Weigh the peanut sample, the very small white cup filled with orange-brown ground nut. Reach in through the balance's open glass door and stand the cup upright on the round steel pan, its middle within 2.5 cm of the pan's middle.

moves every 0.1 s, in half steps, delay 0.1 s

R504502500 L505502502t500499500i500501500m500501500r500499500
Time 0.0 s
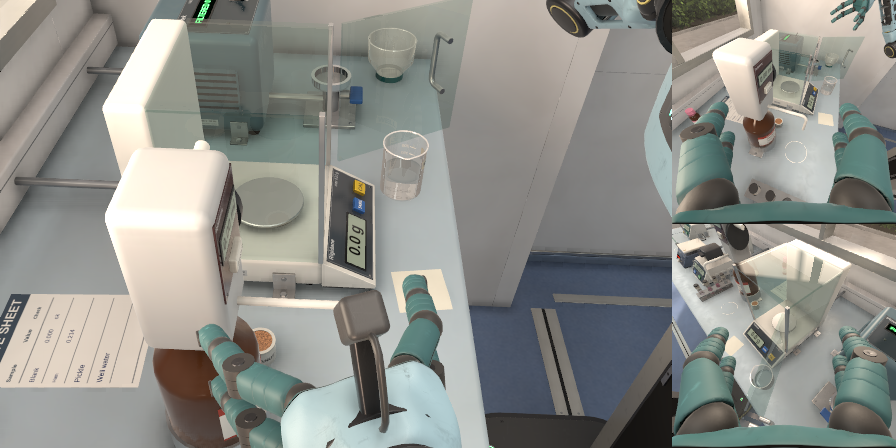C544 R519585465442556441428500570112t519434631i519566631m481566631r481434631e606610495 L497584306475540588596496529112t519566631i519434631m481434631r481566631e574608264

L506504504500498500500t500488500i500512500m500512500r500488500
L505506511498496501500t500488500i500512500m500512500r500488500
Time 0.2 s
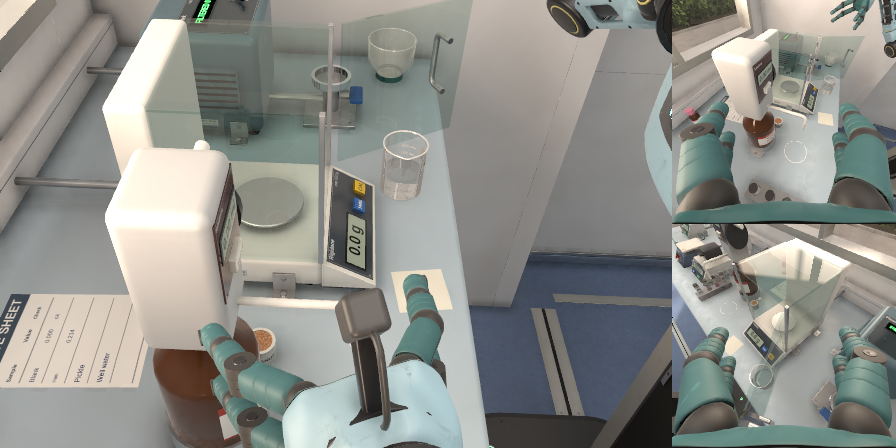C544 R519585465442556441428500570112t519434631i519566631m481566631r481434631e606610495 L497584306475540588596496529112t519565631i519435631m481435631r481565631e575608264

L505510520498492501500t500489500i500511500m500511500r500489500
L507510528496490502500t500489500i500511500m500511500r500489500
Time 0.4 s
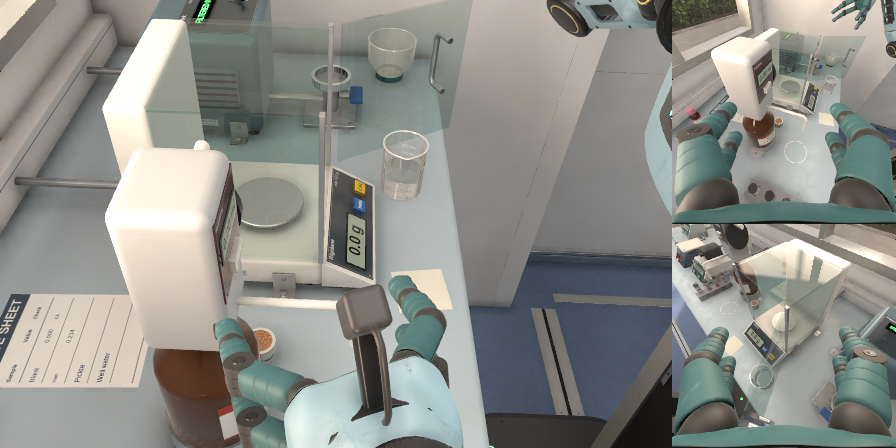C544 R519585465442556440428500570112t519434631i519566631m481566631r481434631e606610495 L497585307474541588595496530094t519555631i519444631m481444631r481556631e575609264

L508512534496488502500t500489500i500511500m500511500r500489500
L510514538495486503500t500489500i500511500m500511500r500489500
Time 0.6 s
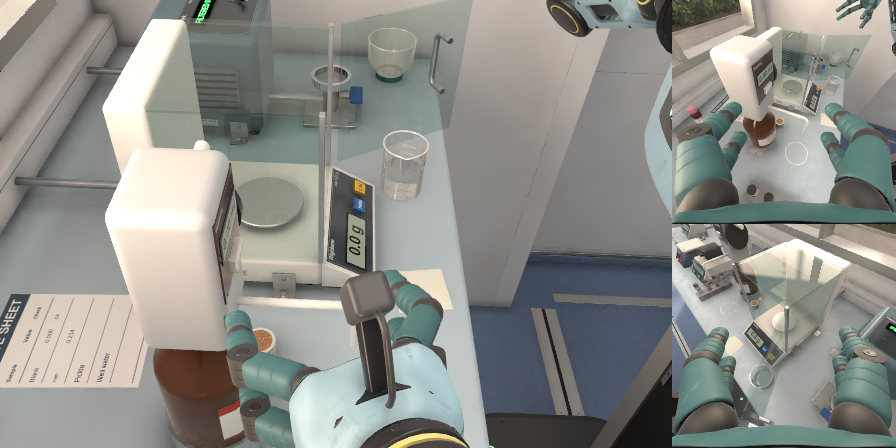C544 R519585465442556440428500570112t519434631i519566631m481566631r481434631e606610495 L497585309471541586594497533082t519548631i519450632m481450632r481550631e576609264

L509516540495486503500t500489500i500511500m500511500r500489500
L509518545495484503500t500496500i500511500m500511500r500489500
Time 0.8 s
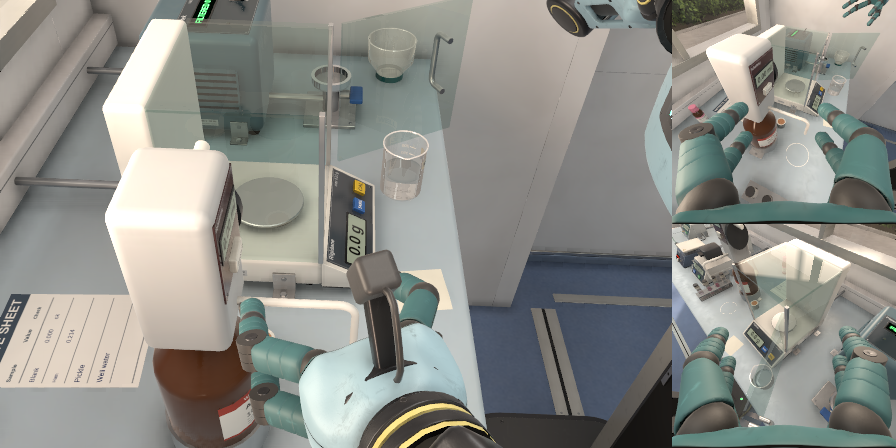C544 R519585465442556440428500570112t519434631i519566631m481566631r481434631e606610495 L497586312468543584593498537069t519542631i519456631m481456631r481544631e577611264

L508518547494482501500t500496500i500504500m500504500r500496500
L508520552494482501500t500497500i500504500m500504500r500496500
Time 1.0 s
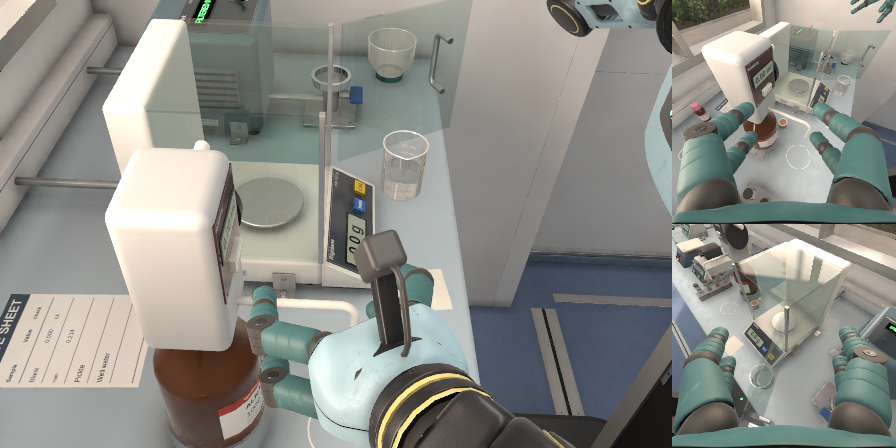C544 R519585465442556440428500570112t519434631i519566631m481566631r481434631e606610495 L498588316464544582591499541059t519538631i519463632m481463632r481537632e579612264

L508518552494482501500t500492498i500511498m500511498r500489498
L509520554494482501500t500499500i500501500m500501500r500499500
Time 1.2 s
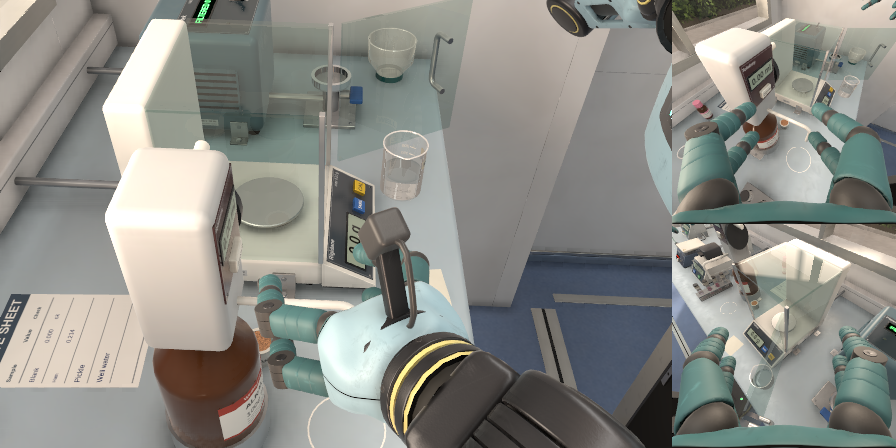C544 R519585465442556440428500570112t519434631i519566631m481566631r481434631e606610495 L498589320460546579589500545056t519536631i519464631m481464631r481536631e580613264

L507522559492478502500t500501500i500499500m500499500r500501500
L506530571491474500500i500497500m500497500r500503500
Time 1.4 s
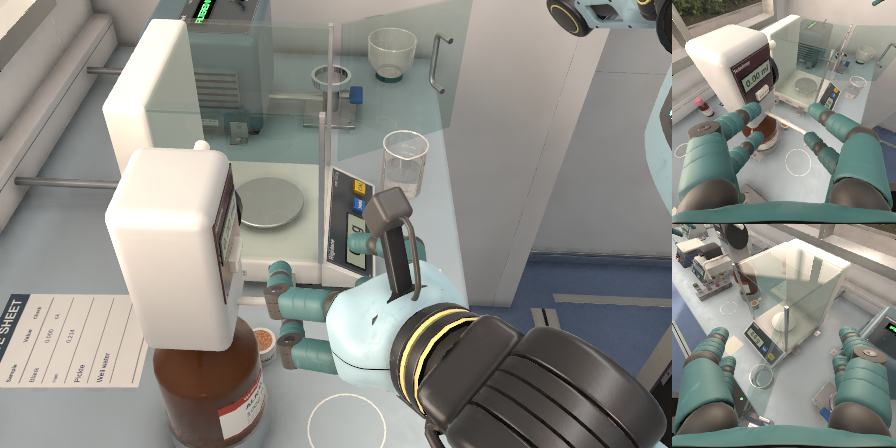C544 R519585465442556440428500570112t519434631i519566631m481566631r481434631e606610495 L498591324456547576587501550050t519534631i519468631m481468631r481532631e581614264

L507536590488468499500
L508544607486462498500
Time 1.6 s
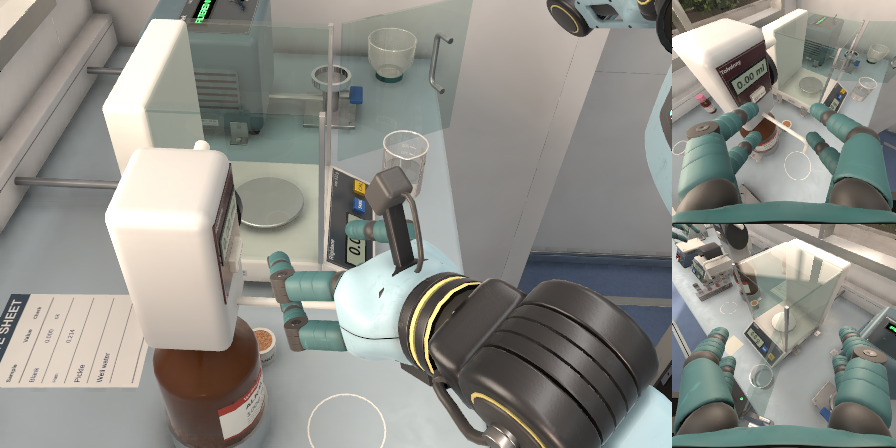C544 R519585465442556441428500570112t519434631i519566631m481566631r481434631e606610495 L498593330450550571583503556053t519535631i519466631m481466631r481534631e581614264

L506550617486456498500
R506502499 L506556620488454499500
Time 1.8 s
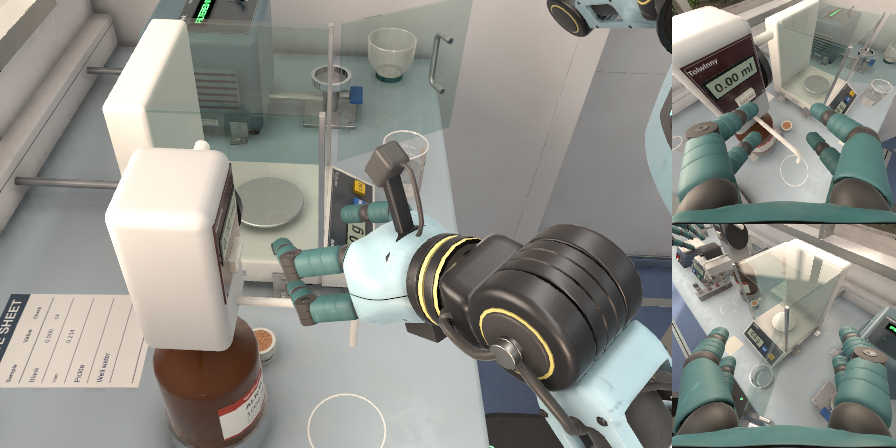C544 R519585465442556441428500570112t519434631i519566631m481566631r481434631e606610495 L498597339444553563577504564053t519535631i519466631m481466631r481534631e580614265

L503562615493452499500
L501568606496450500500
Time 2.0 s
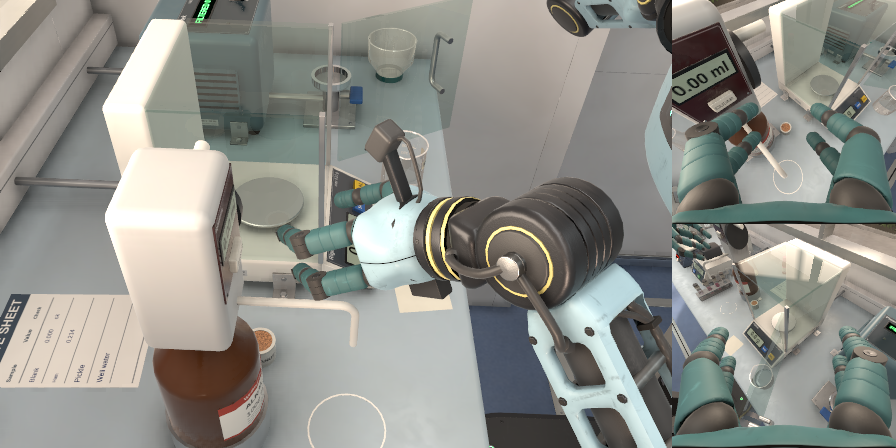C544 R519585465442556441428500570112t519434631i519566631m481566631r481434631e606610495 L497602348437556554568506573053t519535631i519466631m481466631r481534631e575615268

L497578593498448501500
L493590577501448502500
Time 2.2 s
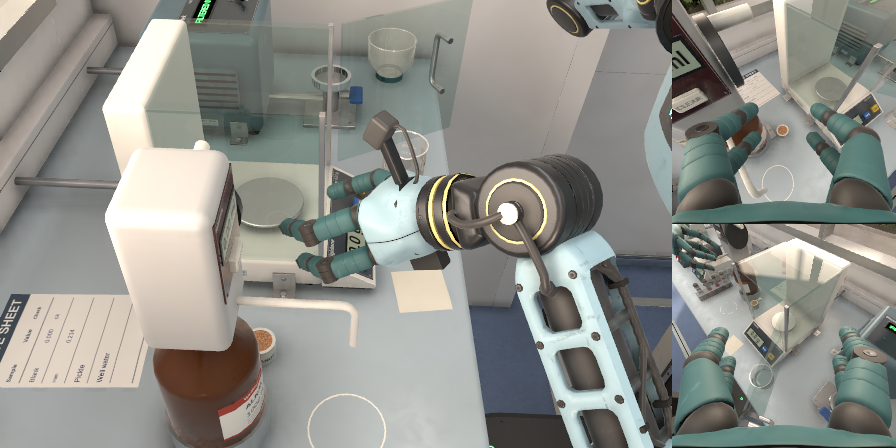C544 R519585465442556441428500570112t519434631i519566631m481566631r481434631e606610495 L497607356430557544557507582053t519535631i519466631m481466631r481535631e570618275

L488606557501450502500
L483620537501450502500
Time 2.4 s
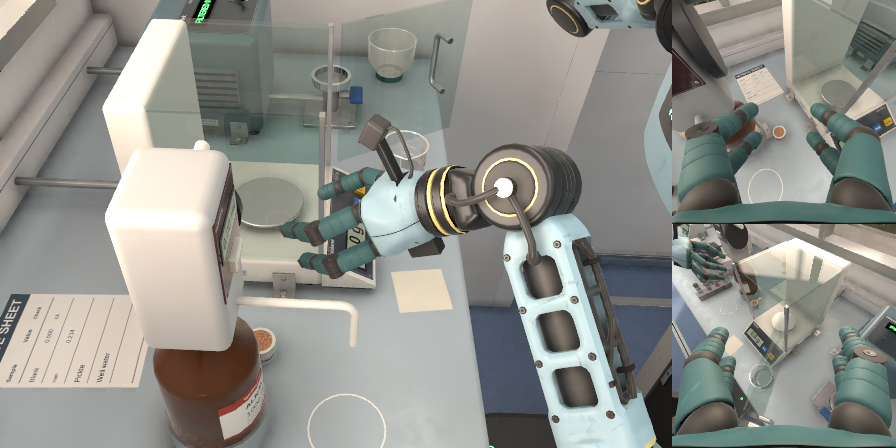C544 R519585465442556441428500570112t519434631i519566631m481566631r481434631e606610495 L495614362425556534545507589053t519535631i519466631m481466631r481535631e567623283

L475630521498452501500
L468636507498454501500e518540560
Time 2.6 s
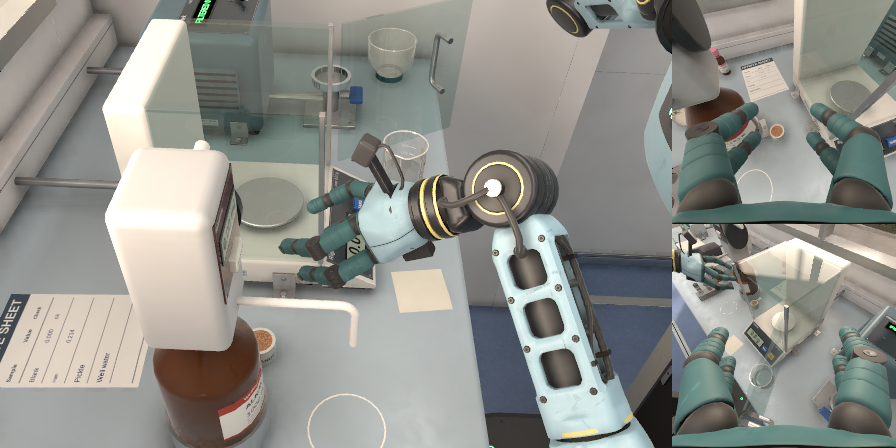C544 R519585465442556441428500570112t519434631i519566631m481566631r481434631e606610495 L494623365421556524533506594053t519535631i519466631m481466631r481535631e568628289

R504500496 L463634498498458501500e515532553
L462628492498464501500e510524547
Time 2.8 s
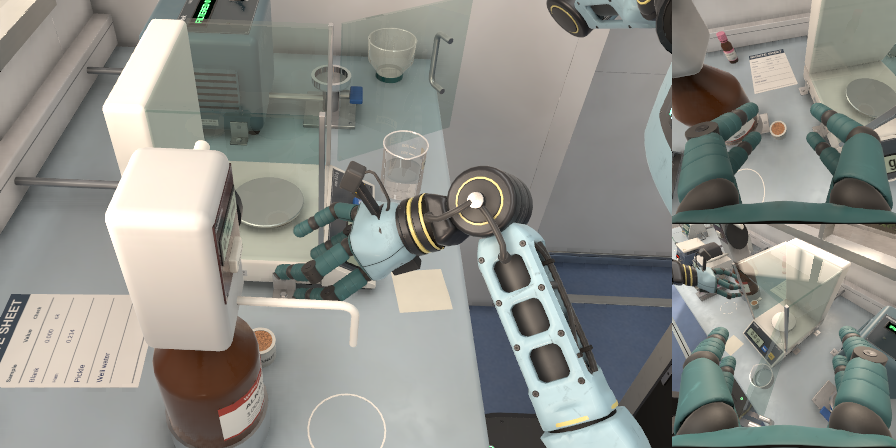C544 R519585465442556441428500570112t519434631i519566631m481566631r481434631e606610495 L490633365418556513521507598053t519535631i519466631m481466631r481535631e570631294

L464614491498470501500e504518545
L467598492500478500500e500512540
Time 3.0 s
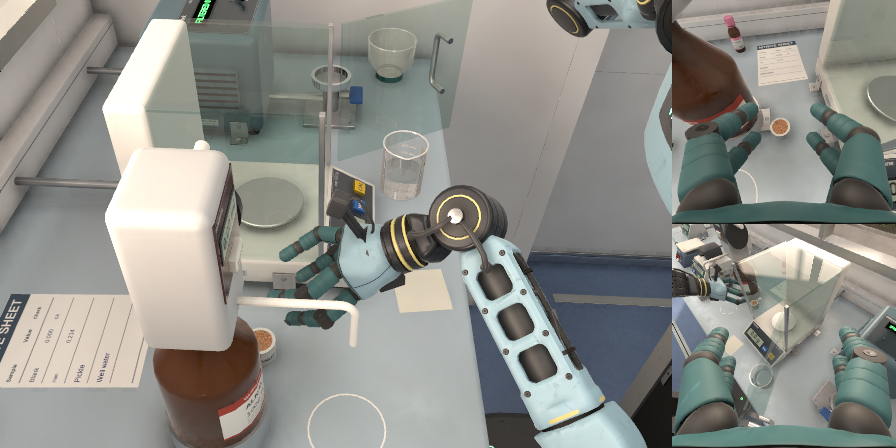C544 R519585465442556441428500570112t519434631i519566631m481566631r481434631e606610495 L487643365417556505511507599053t519535631i519466631m481466631r481535631e572634297

L475570494500484500500e494506534
L486542494
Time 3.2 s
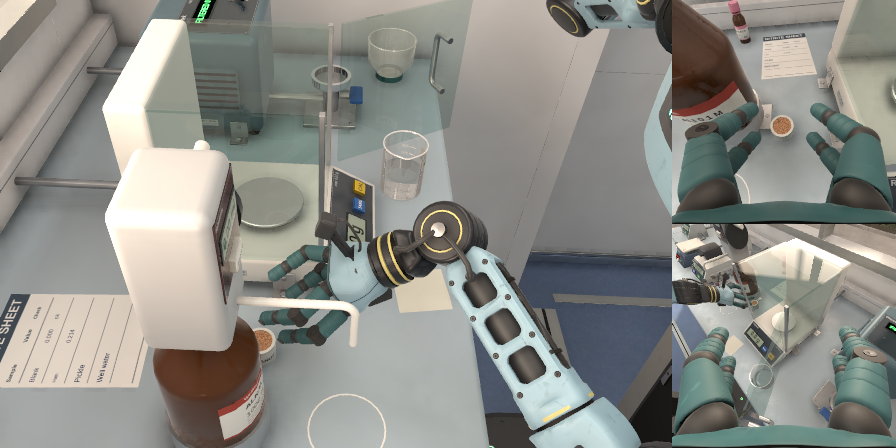C544 R519585465442556441428500570112t519434631i519566631m481566631r481434631e606610495 L484651365417556500505507600053t519535631i519466631m481466631r481535631e573635300

hold
hold
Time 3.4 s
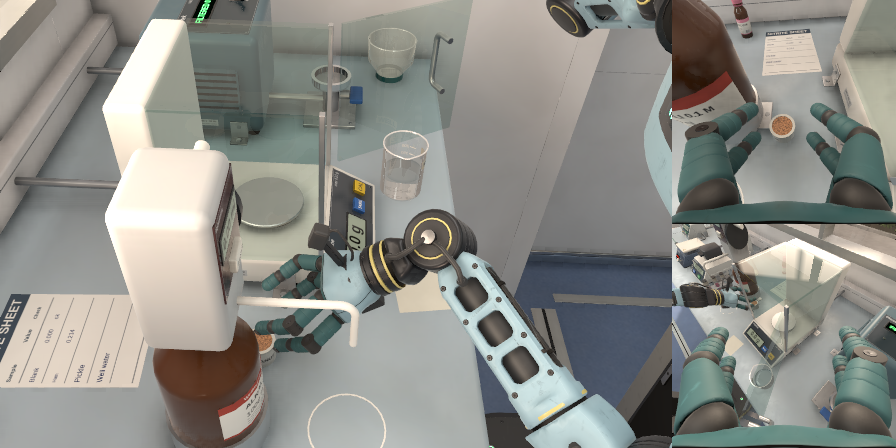C544 R519585465442556440428500570112t519434631i519566631m481566631r481434631e606610495 L483654364417556498502507600053t519535631i519466631m481466631r481535631e573636302

L503504496
hold
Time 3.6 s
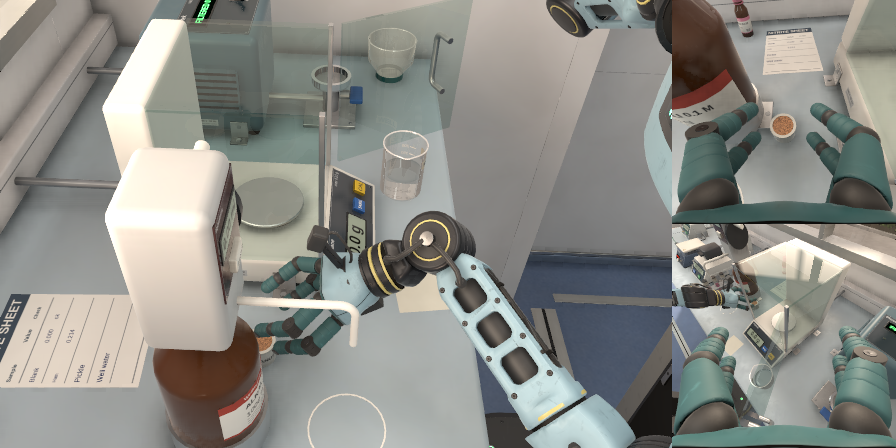C544 R519585465442556440428500570112t519434631i519566631m481566631r481434631e606610495 L483654364417556498502507600053t519535631i519466631m481466631r481535631e573636302

hold
hold
L504502496
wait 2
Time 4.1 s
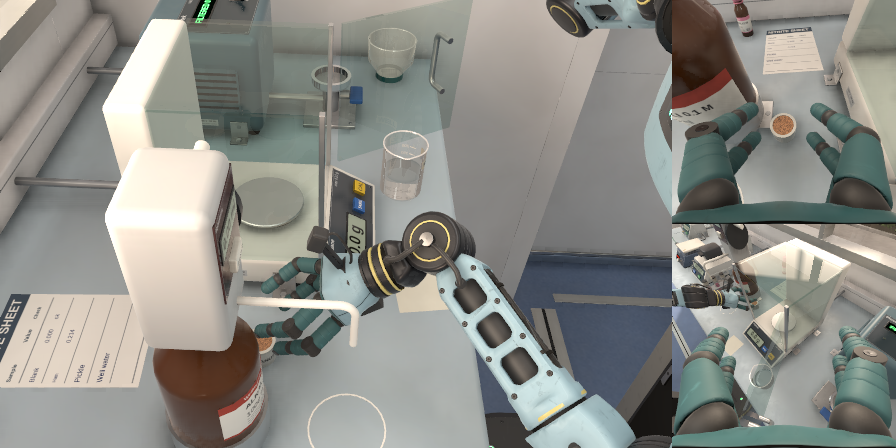C544 R519585465442556440428500570112t519434631i519566631m481566631r481434631e606610495 L483654364417556498502507600053t519535631i519466631m481466631r481535631e573636302

hold
L503504496
L495516498500498500500
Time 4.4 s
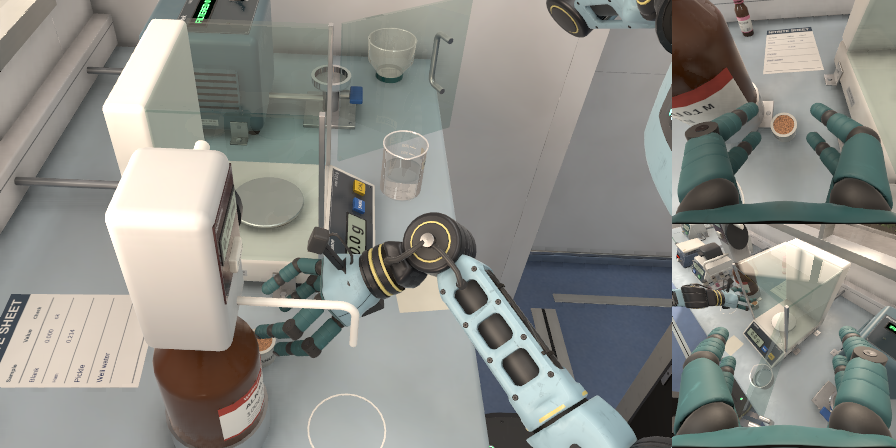C544 R519585465442556440428500570112t519434631i519566631m481566631r481434631e606610495 L483654364417556498502507600053t519535631i519466631m481466631r481535631e573636302

L487532495500496500500
L480544496500494500500
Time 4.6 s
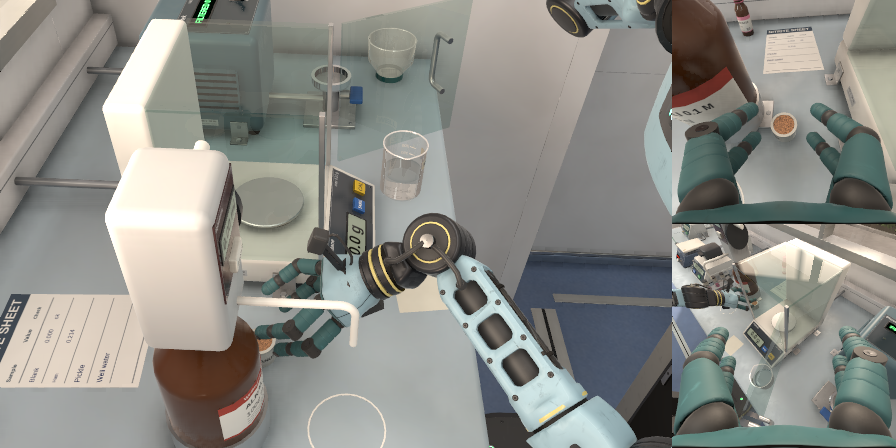C544 R519585465442556440428500570112t519434631i519566631m481566631r481434631e606610495 L483655364417556497502507600053t519535631i519466631m481466631r481535631e573636302

L478548495500494500500
L479542497
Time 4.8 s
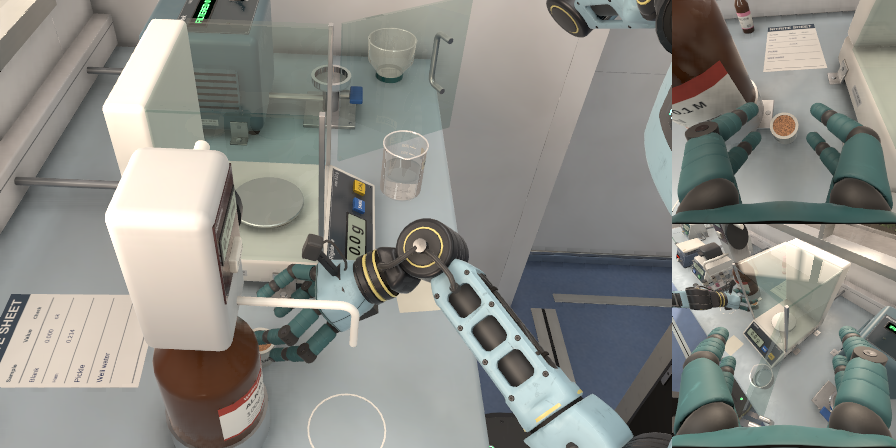C544 R519585465442556440428500570112t519434631i519566631m481566631r481434631e606610495 L481658364417556496500507600053t519535631i519466631m481466631r481535631e573636303

L481534498t500494500i500506500m500506500r500494500
L488522499t500499500i500502500m500502500r500498500
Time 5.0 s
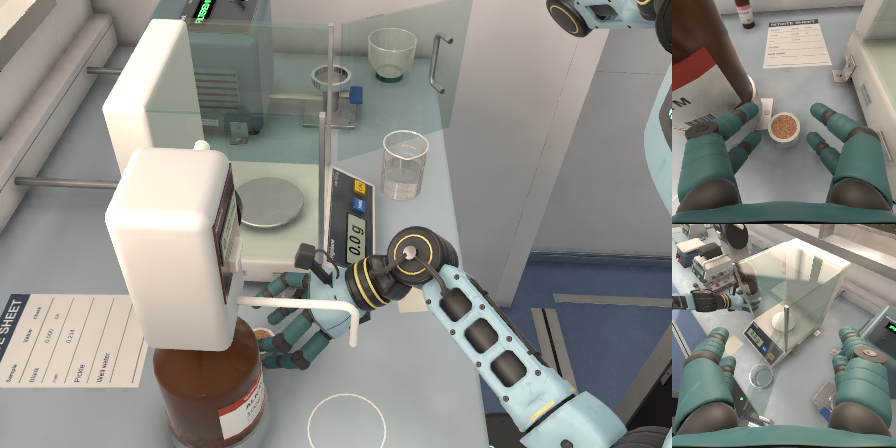C544 R519585465442556440428500570112t519434631i519566631m481566631r481434631e606610495 L479662363417556495499508600053t519535631i519466631m481466631r481535631e573637305

L493514499t500494499i500509499m500509499r500491499
Lt500495500i500505500m500505500r500495500
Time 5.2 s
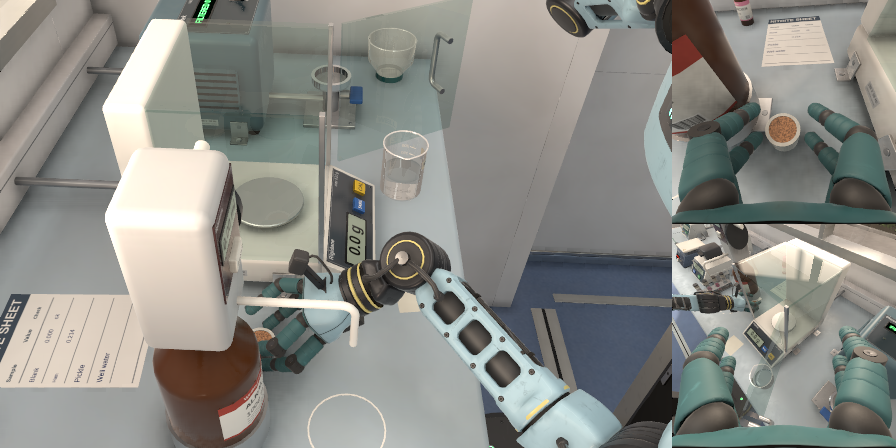C544 R519585465442556440428500570112t519434631i519566631m481566631r481434631e606610495 L477664364417556495498507600047t519532631i519468631m481468631r481532631e573637306

Lr500495500
Lt500496501i500504501m500504501r500496501
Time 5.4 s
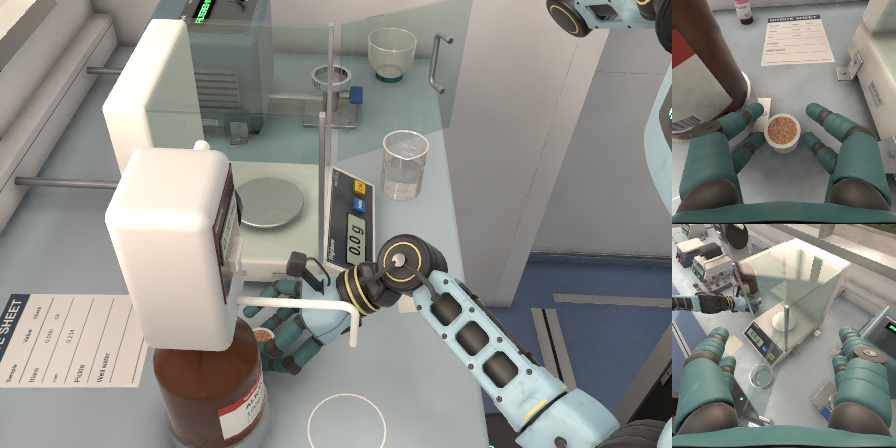C544 R519585465442556440428500570112t519434631i519566631m481566631r481434631e606610495 L477665364417556495498507600041t519529631i519472631m481472631r481528631e572637306

L504498498t500495500i500504500m500504500r500496500
L508488498t500496499i500506499m500507499r500494499
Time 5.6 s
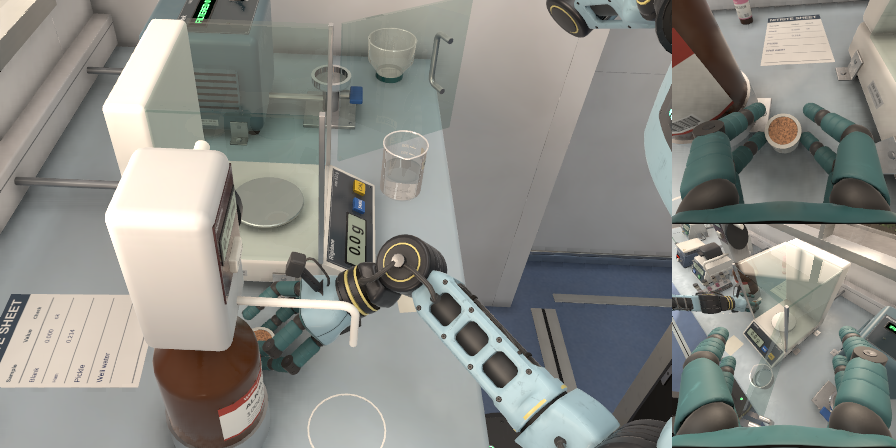C544 R519585465442556440428500570112t519434631i519566631m481566631r481434631e606610495 L477665364417556495498507600037t519527631i519474631m481473631r481526631e572636306

L513476500t500493497i500512496m500514496r500486496e486490503
L529466504500504500500t500491497i500516495m500519494r500481494
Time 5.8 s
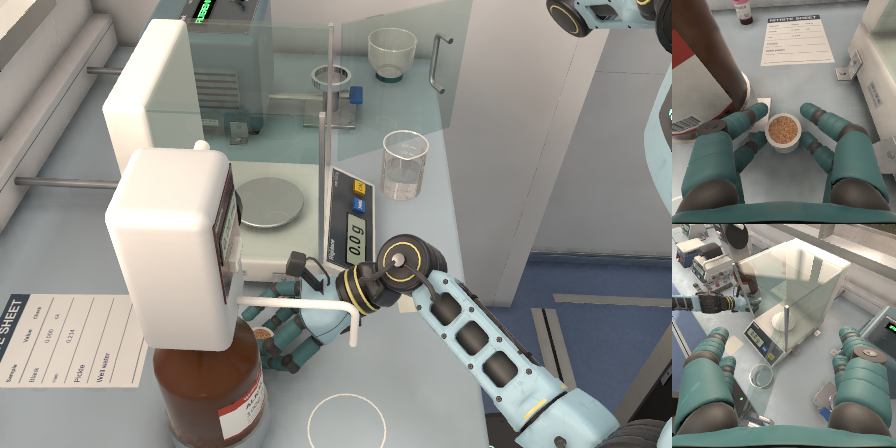C544 R519585465442556440428500570112t519434631i519566631m481566631r481434631e606610495 L477664364417556495499507600031t519524631i519477631m481474631r481526631e572636306

L543460506500506500500t500493498i500512496m500517495r500483495
L554462509500508500500t500504502i500492503m500501500r500498500
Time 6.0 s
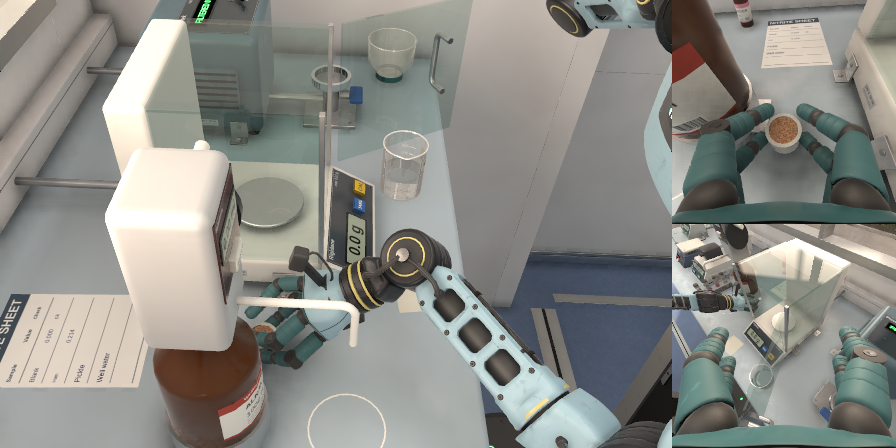C544 R519585465442556440428500570112t519434631i519566631m481566631r481434631e606610495 L478662364417556495499507600017t519519629i519485628m481476631r481525631e572636305

L554468511500508500500t500507503m500502500
L540480509
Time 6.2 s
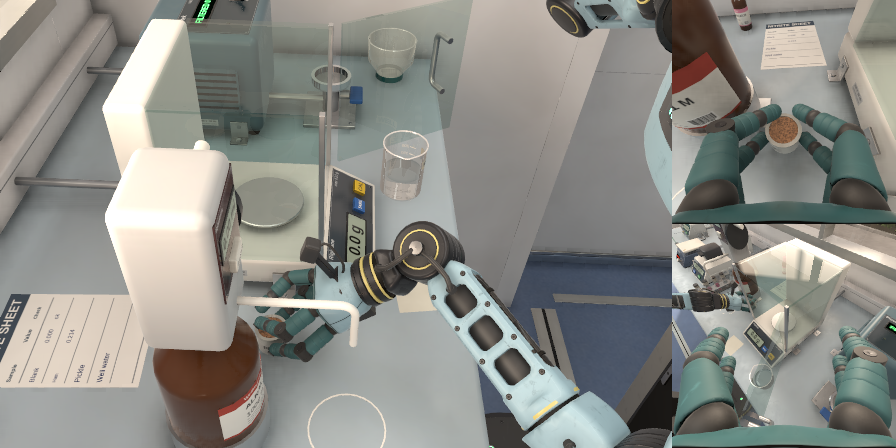C544 R519585465442556440428500570112t519434631i519566631m481566631r481434631e606610495 L482659365417556497501507600013t519517629i519488627m481475631r481525631e573636303

Lr500496500
Lm500504500
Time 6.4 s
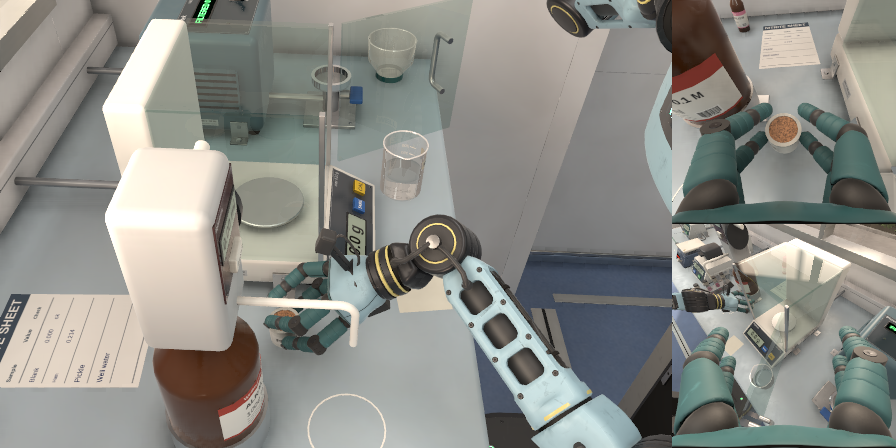C544 R520585465442556440428500570112t519434631i519566631m481566631r481434631e606610495 L486656366417556499503507600027t519522631i519479631m481474631r481526631e575637302

Lm500505500
Lr500495499
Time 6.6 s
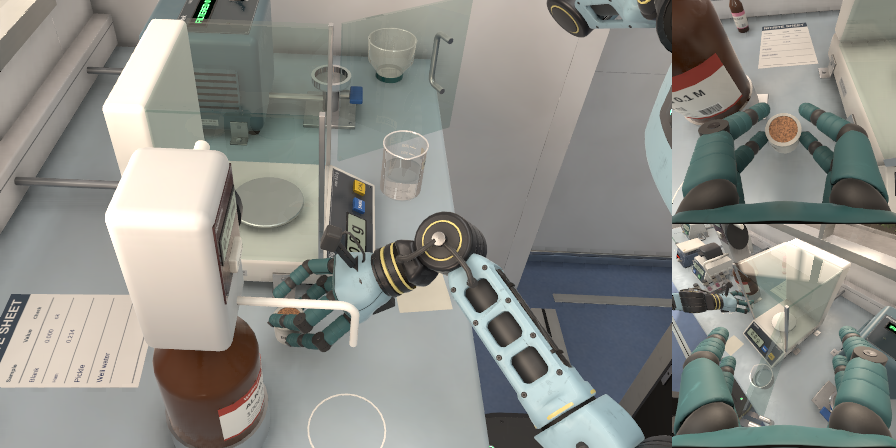C544 R519585465442556440428500570112t519434631i519566631m481566631r481434631e606610495 L487656366417556499504507600029t519523631i519478631m481474631r481525632e575637302

Lm500506499r500494499
hold
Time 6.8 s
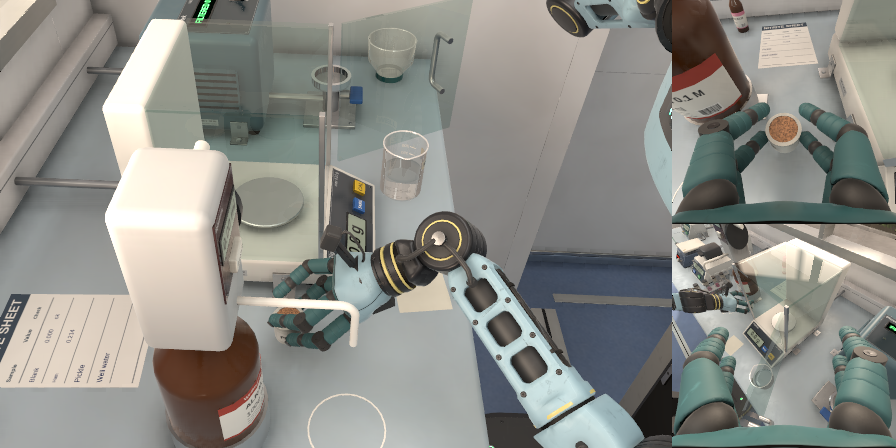C544 R519585465442556440428500570112t519434631i519566631m481566631r481434631e606610495 L487656366417556499504507600029t519523631i519477631m481475632r481526632e575637302

L517496503500502500500r500493498
L541486511500506500500m500506498e500500496
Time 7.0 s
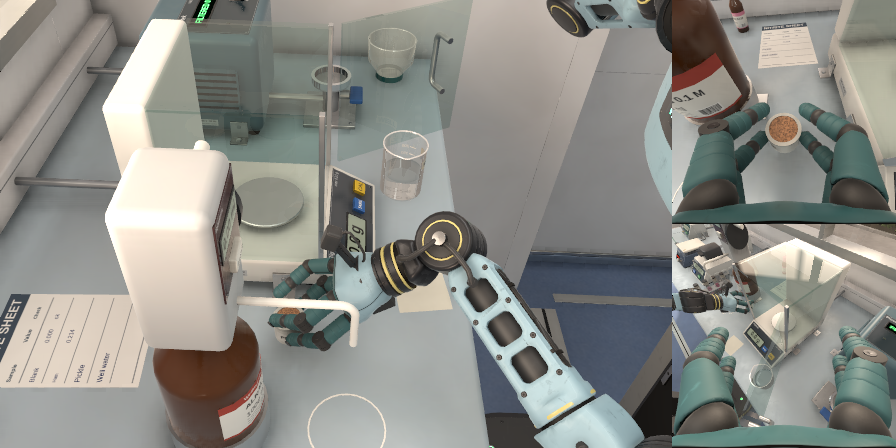C544 R519585465442556440428500570112t519434631i519566631m481566631r481434631e606610495 L487656366417556499504507600029t519523631i519477631m481475632r481525632e575637302

L570476524500512500500m500507498r500493498e507502492
L592470537500516500500r500493498e511506495
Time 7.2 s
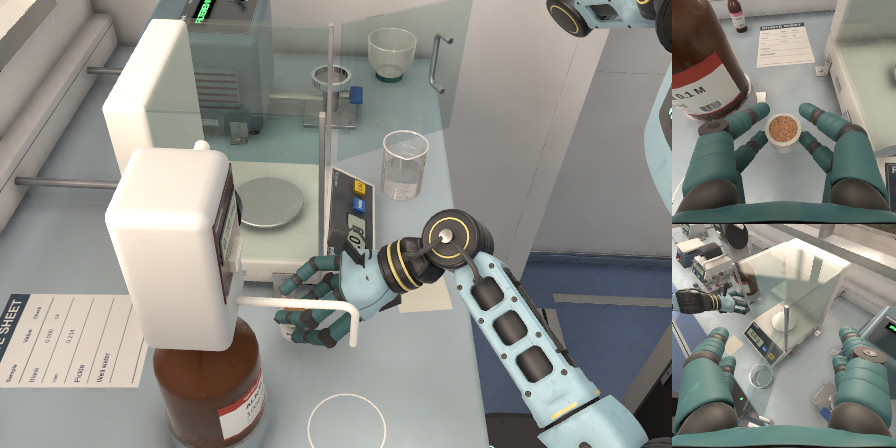C544 R519585465442556440428500570112t519434631i519566631m481566631r481434631e606610495 L490655367417556500505507600029t519523631i519477631m481475632r481525632e576637302

L599468552500520500500m500508498r500492498e512508507
L597468566500520500500e507510523
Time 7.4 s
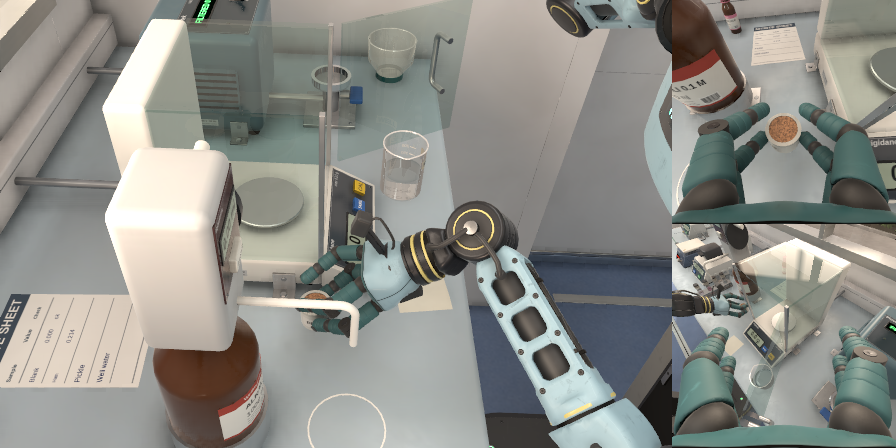C544 R519585465442556440428500570112t519434631i519566631m481566631r481434631e606610495 L497652371417556504510507599029t519523631i519477631m481475632r481525632e577638301

L583470582500520500500e497508544
L568472598500520500500m500509498r500491498e486506563
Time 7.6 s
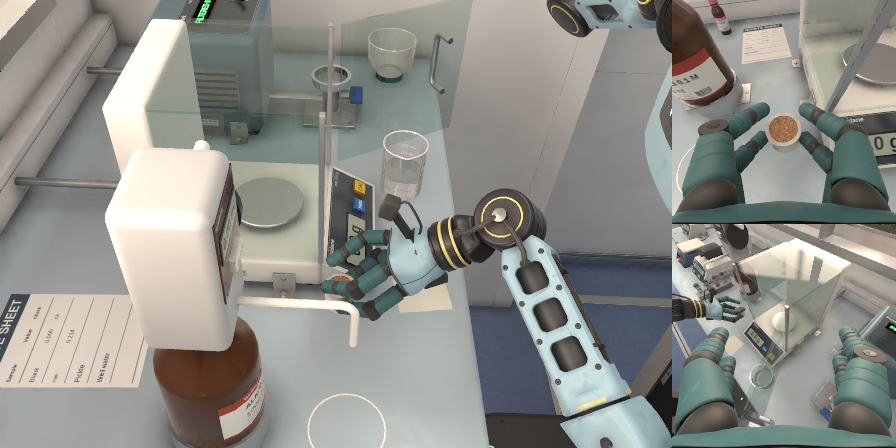C544 R520585465442556440428500570112t519434631i519566631m481566631r481434631e606610495 L504649376418556509515507599029t519523631i519477631m481475632r481525631e579639302

L547474613500520500500e476500579
L523476620500520500500m500509497r500491497e465492588
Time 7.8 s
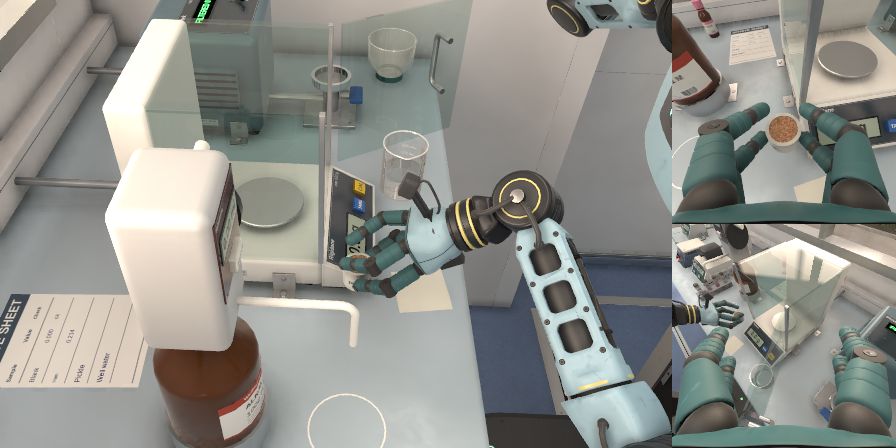C544 R519585465442556440428500570112t519434631i519566631m481566631r481434631e606610495 L509647384418556513521507598029t519523631i519477631m481475632r481525632e579640305

L494480619500520500500m500510497r500490497
L466484612500520500500
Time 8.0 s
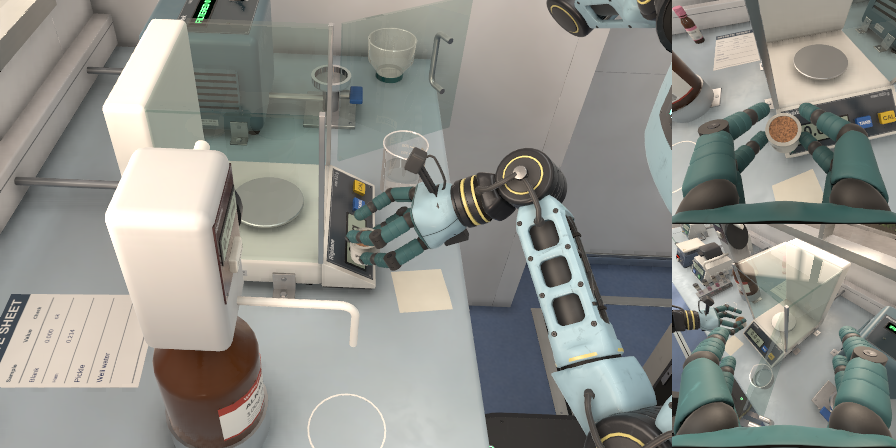C544 R519585465442556440428500570112t519434631i519566631m481566631r481434631e606610495 L511645394419556517525508596029t519523631i519477631m481475631r481525631e577640312

L440488601500520500500m500510497
L420490586503520501500e443458566
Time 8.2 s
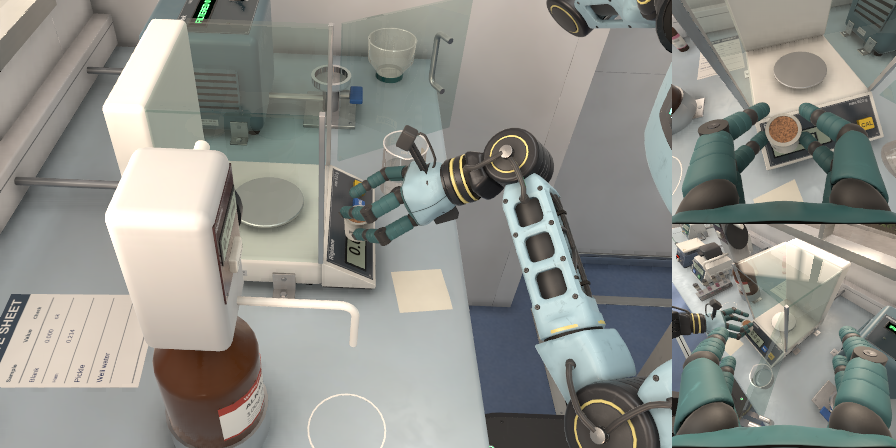C544 R519585465442556440428500570112t519434631i519566631m481566631r481434631e606610495 L508644403420556521530508595029t519523631i519477631m481475631r481525631e574638320

L407492568503520501500m500511497r500489497e441452552
L400494551503520501500e442450540
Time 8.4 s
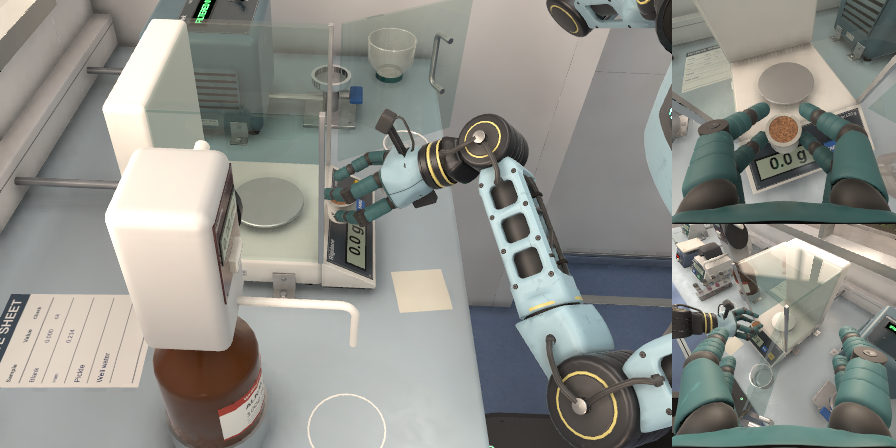C544 R519585465442556441428500570112t519434631i519566631m481566631r481434631e606610495 L501644411421556525535508593029t519523631i519477631m481475631r481525631e570636326

L400496538502518499500e445448534
L405498524502516499500m500512497r500488497
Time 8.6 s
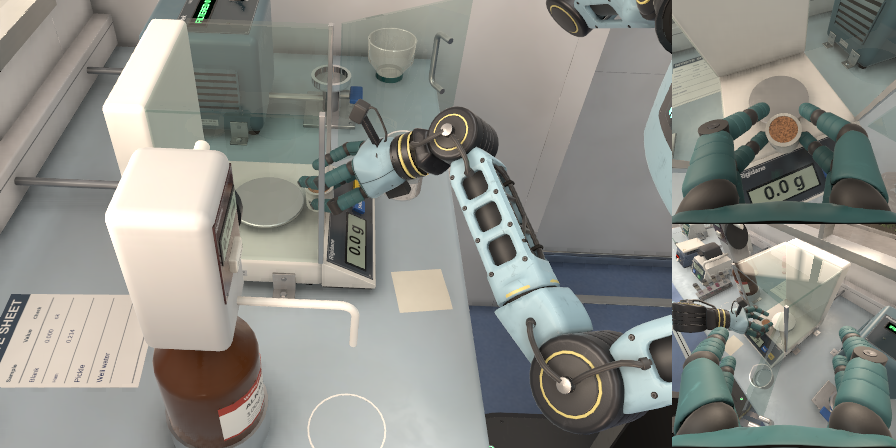C544 R519585465442556441428500570112t519434631i519566631m481566631r481434631e606610495 L493643415422556529540508591029t519523631i519477631m481475631r481525631e566632329

L414502516503514501500
L426508508503514501500
